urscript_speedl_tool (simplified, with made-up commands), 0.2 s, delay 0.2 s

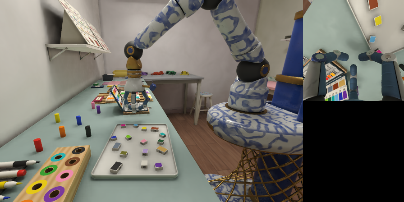R -72 225 604, 0 100 0, -87 0 -49, 27, tips 0 -21 133, 19 11 132, -18 11 132. Base. Camera 277, 0 29 96, 100 0 0

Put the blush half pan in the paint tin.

speedl(in_tool([0.210, 0.072, 0.015, 0.00, 0.01, -0.42]), a=5)
rq_move(207)
set_thumb([0.000, 0.000, 0.000])
set_index([0.000, 0.000, 0.000])
set_middle([0.000, 0.000, 0.000])
set_base([0.000, 0.000, 0.00])
